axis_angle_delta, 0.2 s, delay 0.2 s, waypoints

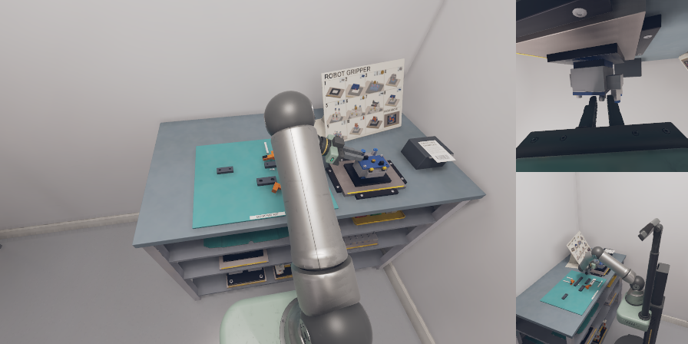R 519 -310 100, -27 -94 -20, 96 -28 -2, 16. Base. Head -9 49. Camera 10 138 660, 65 -10 -75, -15 -99 0

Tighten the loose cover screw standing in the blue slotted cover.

position: 0.0 0.2 0.2; rotation: 0.99 -0.12 0.01 0.5; gripper: 1.6
base: 0.0 0.0 0.0
head: -0.1 -0.1
